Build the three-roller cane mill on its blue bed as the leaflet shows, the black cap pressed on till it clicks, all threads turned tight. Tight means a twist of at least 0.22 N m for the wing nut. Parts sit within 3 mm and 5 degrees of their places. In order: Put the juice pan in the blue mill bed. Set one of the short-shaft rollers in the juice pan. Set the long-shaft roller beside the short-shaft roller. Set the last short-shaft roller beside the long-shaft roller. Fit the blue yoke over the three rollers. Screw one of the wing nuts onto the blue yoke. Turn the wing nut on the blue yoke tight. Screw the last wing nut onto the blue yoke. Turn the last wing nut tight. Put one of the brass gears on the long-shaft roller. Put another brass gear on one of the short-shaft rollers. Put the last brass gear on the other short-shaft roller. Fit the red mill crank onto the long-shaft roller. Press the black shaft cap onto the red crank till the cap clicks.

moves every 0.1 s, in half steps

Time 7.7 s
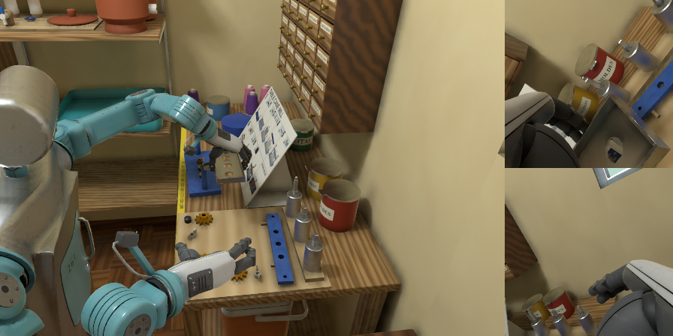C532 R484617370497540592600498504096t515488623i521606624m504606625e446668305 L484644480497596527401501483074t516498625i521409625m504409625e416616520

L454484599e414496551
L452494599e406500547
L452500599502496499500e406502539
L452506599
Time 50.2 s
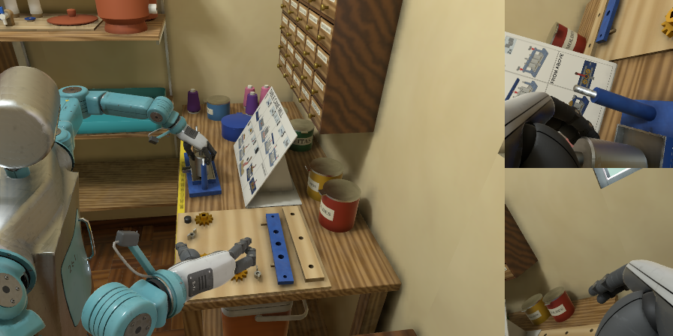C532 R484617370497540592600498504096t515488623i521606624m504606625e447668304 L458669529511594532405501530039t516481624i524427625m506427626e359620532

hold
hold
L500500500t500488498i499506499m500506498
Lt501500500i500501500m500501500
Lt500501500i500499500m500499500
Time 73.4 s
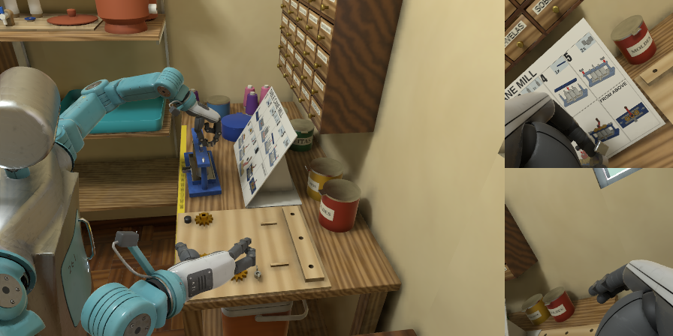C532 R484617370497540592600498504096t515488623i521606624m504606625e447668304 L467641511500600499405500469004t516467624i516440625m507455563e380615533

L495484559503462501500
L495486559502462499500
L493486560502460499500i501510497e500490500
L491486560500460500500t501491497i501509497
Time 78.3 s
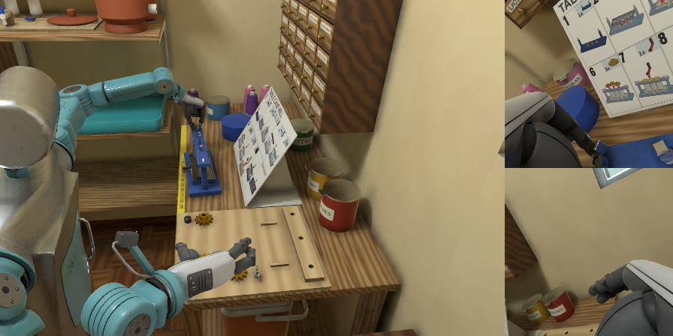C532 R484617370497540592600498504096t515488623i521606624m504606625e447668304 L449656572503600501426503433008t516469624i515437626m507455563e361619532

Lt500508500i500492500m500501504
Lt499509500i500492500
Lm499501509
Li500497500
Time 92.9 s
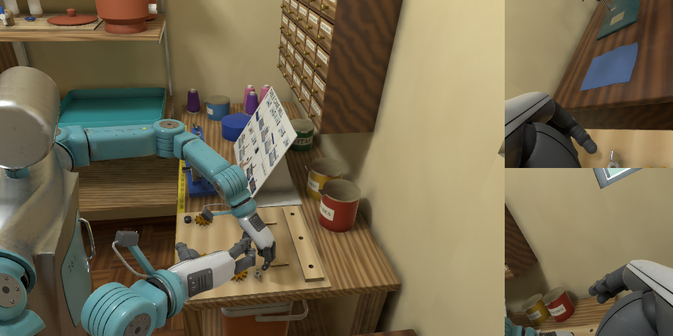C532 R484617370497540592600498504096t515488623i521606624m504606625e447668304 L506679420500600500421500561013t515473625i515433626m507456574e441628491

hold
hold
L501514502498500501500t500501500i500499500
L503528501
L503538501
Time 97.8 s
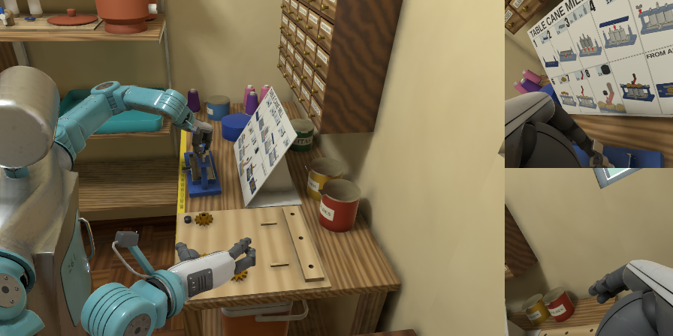C532 R484617370497540592600498504096t515488623i521606624m504606625e447668305 L462652513499600500446500416005t516468624i516440625m507455563e388616532

hold
L503502501
L503506501
L500508500
L500512500
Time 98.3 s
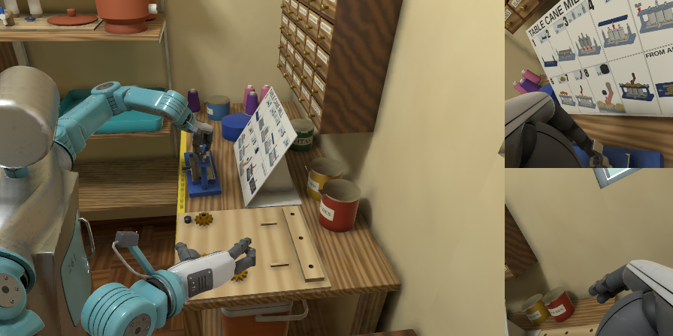C532 R484617370497540592600498504096t515488623i521606624m504606625e447668305 L462653513499600500446500416005t516468624i516440625m507455563e388616532

L500516500
L500516500
L500510500500506500500
L500504500500532500500
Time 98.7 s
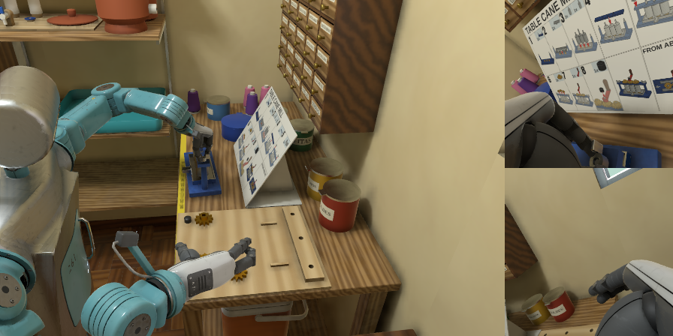C532 R484617370497540592600498504096t515488623i521606624m504606625e447668305 L462656513499600500445500417005t516468624i516440625m507455563e387617532

L500500500500560500500
L500500500499576498500
L500500500499576498500t499491498
L500500500499550498500
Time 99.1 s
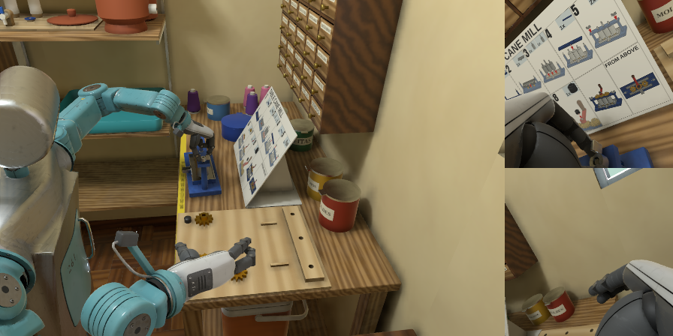C532 R484617370497540592600498504096t515488623i521606624m504606625e447668305 L462656513500600500413500451005t516468624i516440625m507455563e375618533

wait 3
Lt499496499i501505499
Lt501500500i500501500
Lt500501500i500499500
Lt500502500i500499500
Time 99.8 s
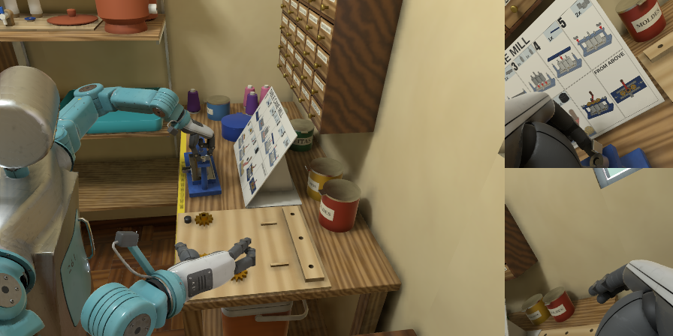C532 R484617370497540592600498504096t515488623i521606624m504606625e447668305 L462656513500600500409500459008t516470624i515438626m507455563e373619533

Lt500502500i500498500
Lt500503500i500497500
Lt500508500i500490500m500502503
Lt499508500m500502505
Lm500501508
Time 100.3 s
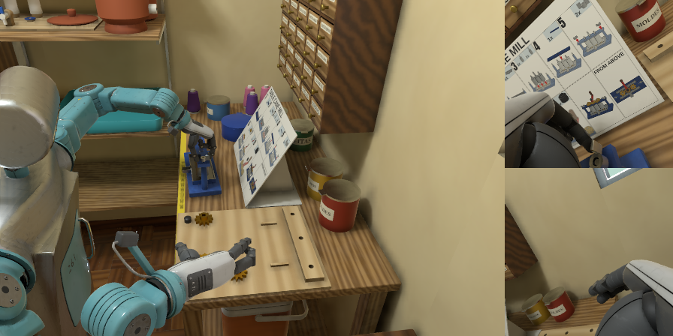C532 R484617370497540592600498504096t515488623i521606624m504606625e447668305 L462656513500600500409500459015t516475624i515432626m507456565e373619533

hold
Lm499499505
Lm499500503
L497498499
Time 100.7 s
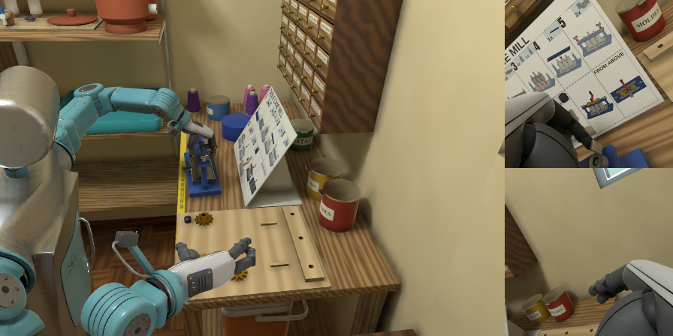C532 R484617370497540592600498504096t515488623i521606624m504606625e447668305 L462656513500600500409500459022t516479624i516428626m506457573e373619533

L490494495
L491494486m500500501
L498496475501498502500
L498498469
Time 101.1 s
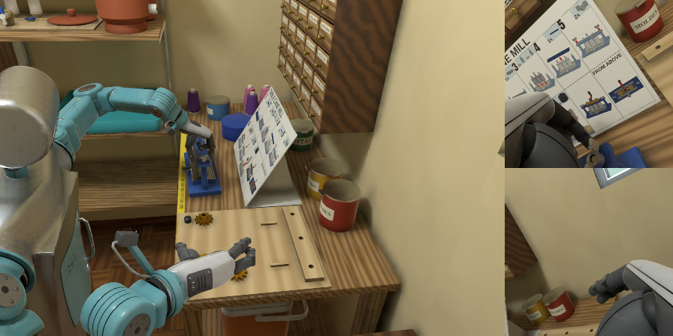C532 R484617370497540592600498504096t515488623i521606624m504606625e447668305 L461656511500600500409500458022t515479624i515427626m506457574e374618533

L488500464500496500500
L474500473
L466500487498496501500
L465500502498496501500i500504499
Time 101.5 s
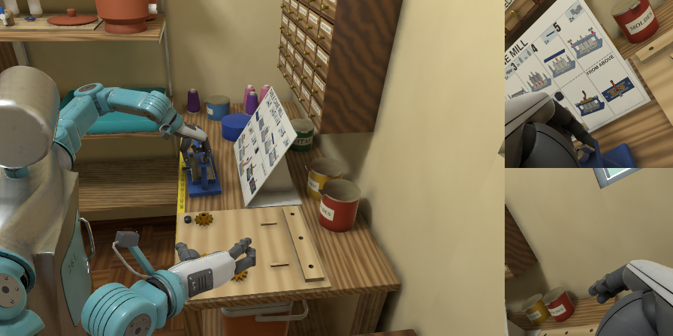C532 R484617370497540592600498504096t515488623i521606624m504606625e447668305 L457655506500600500410500456023t515479624i515425626m506457574e373618533

L467502514
L473502526501496502500i500505499
L487500536
L503500539500494500500i499503500
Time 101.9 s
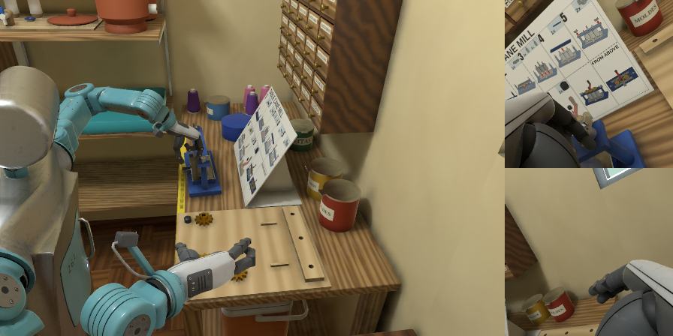C532 R484617370497540592600498504096t515488623i521606624m504606625e446668305 L451655509499600500411500454021t515479624i516430625m506457574e366619533

L517502536
L527504529500494500500i499498500
L537504515i499496500
L540504499500496500500i499494501
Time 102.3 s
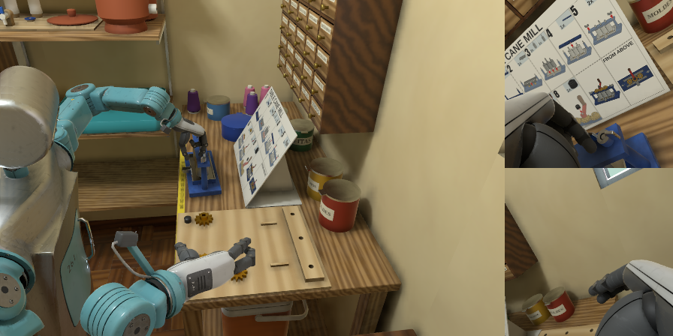C532 R484617370497540592600498504096t515488623i521606624m504606625e447668305 L456655515500600500413500451019t515479624i516433624m506457574e368619533

L537502485500496500500i499493501e547490503
L526500472500496500500i499494501e542490498
L513498464500496500500i499496500
L498502463500496500500
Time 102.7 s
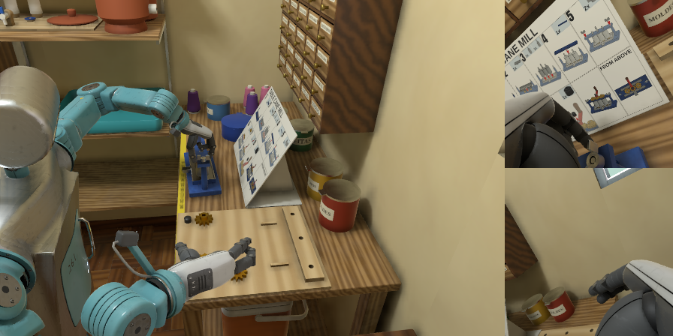C532 R484617370497540592600498504096t515488623i521606624m504606625e447668305 L461656510500600500414499448023t515479624i514425625m506457574e376617533

L486500465
L474500473500498500500i501502500
L466500487500496500500i502504500
L465500502i502506500
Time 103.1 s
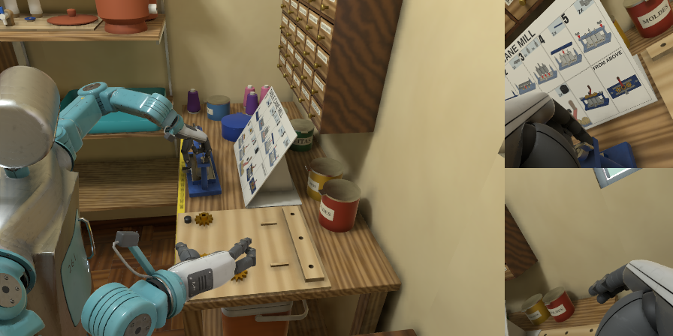C532 R484617370497540592600498504096t515488623i521606624m504606625e447668305 L457656505500600500416500446025t515479624i514421626m506457574e376617533

L467500516501496502500i501507500
L474500528501496502500i500508500
L485502537500496500500i500507499
L501502540500494500500i499504499
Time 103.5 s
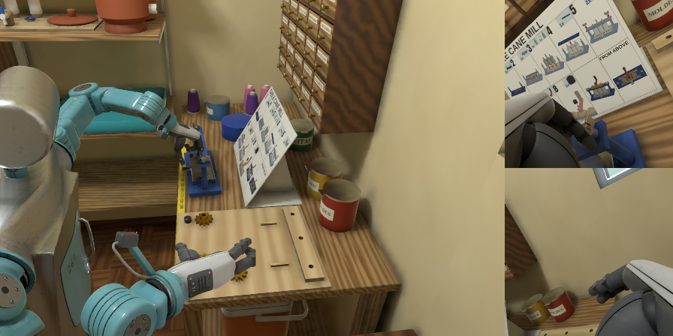C532 R484617370497540592600498504096t515488623i521606624m504606625e446668305 L452656508500600500416500445021t515479624i516429626m506457574e369618533

L515502537
L529504528501496502500i498497500
L537504515501494502500
L538504500i499494501
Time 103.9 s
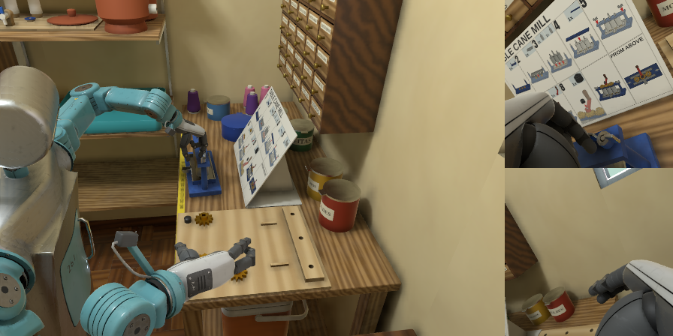C532 R484617370497540592600498504096t515488623i521606624m504606625e447668305 L456656514499600500419500442019t515479624i515433624m506457574e372618533

L537502485500496500500i499493501
L527500474499496498500i499494501
L513500466500496500500i500495501
L500500462500498500500
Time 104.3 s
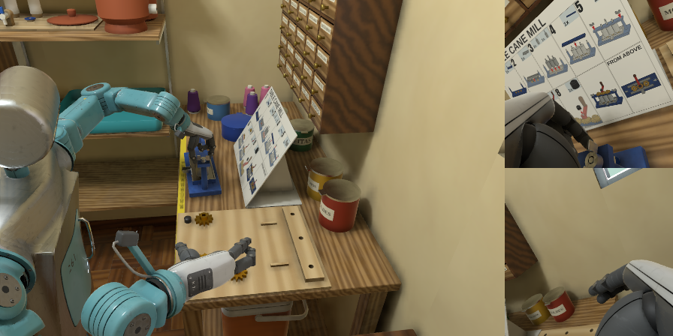C532 R484617370497540592600498504096t515488623i521606624m504606625e447668305 L461656510499600500421500439023t515479624i514425626m506457574e380618533

L486500465500498500500i501500500
L474500473500496500500i501502500
L466500487500496500500i501504499
L465500502500496500500i501506499
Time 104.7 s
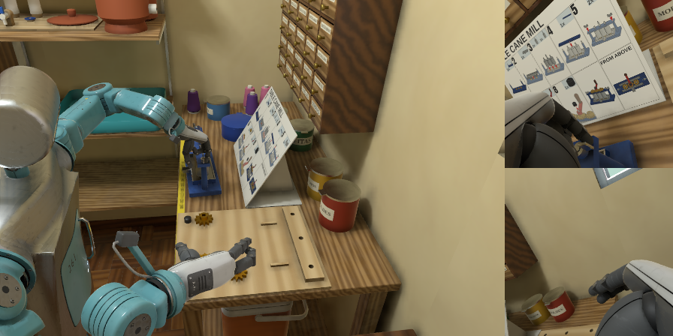C532 R484617370497540592600498504096t515488623i521606624m504606625e447668305 L458656505500600500422500438025t515479624i515422626m506457574e380618533

L465500516i501507499
L474500528501496502500i500507499
L485500537498494501500i499506499
L501502540
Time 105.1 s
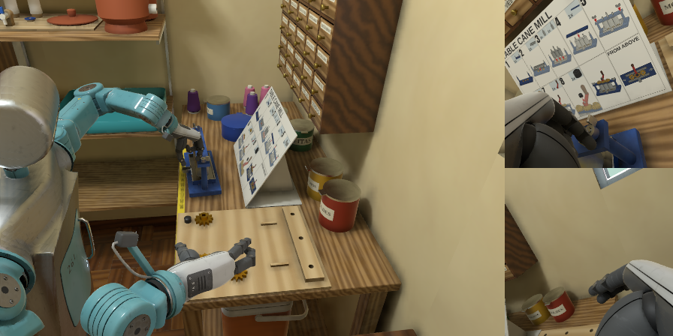C532 R484617370497540592600498504096t515488623i521606624m504606625e446668305 L452656508500600500423500436020t515479624i517431625m506457574e373618533

L517502536500496500500i498500500
L529504528501494502500i498497501
L537504515i498495501
L538502500500496500500i499494501
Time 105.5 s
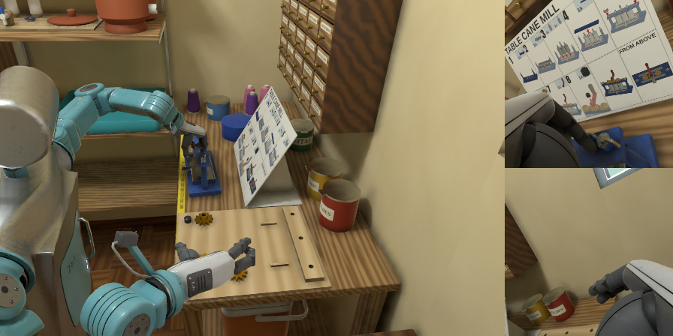C532 R484617370497540592600498504096t515488623i521606624m504606625e447668305 L457656514499600500425499433019t515479624i515432625m506457574e375618533

L535502486500496500500i499494501e542490498
L524500472500496500500
L513498464502496499500i500497500
L500500462
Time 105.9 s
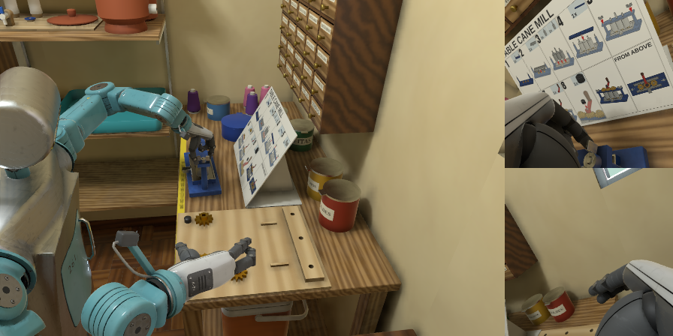C532 R484617370497540592600498504096t515488623i521606624m504606625e447668304 L462656509499600500428500431023t515479624i514425626m506457574e383617533

L486500465500498500500
L474500473498496501500i502503500
L466500487500496500500
L465502502500496500500i502506500
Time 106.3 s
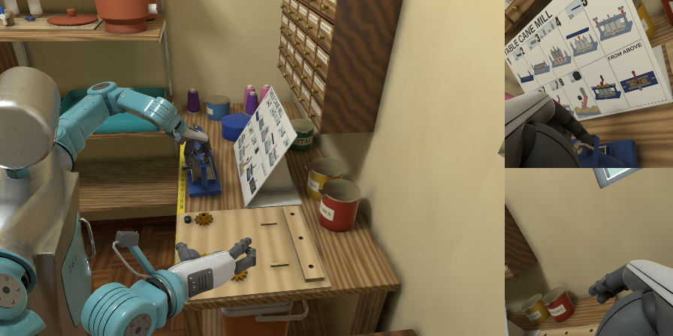C532 R484617370497540592600498504096t515488623i521606624m504606625e447668304 L458656504500600500429500429025t515479624i515422626m506457574e383617533

L467502516500496500500i501507499
L474502528i499508499
L485500537501496502500i499505499
L500502538501494502500i498501500
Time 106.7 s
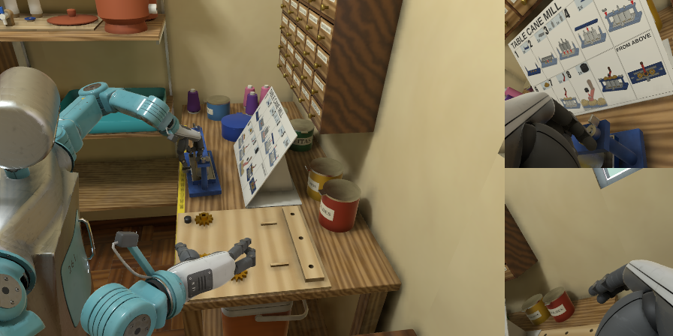C532 R484617370497540592600498504096t515488623i521606624m504606625e447668304 L453656508500600500430500428020t515479624i517432625m506457574e377617533

L515504537498494501500i498498500
L527504529498494501500i498496501
L536504517i498494501
L538502500500496500500i499493501
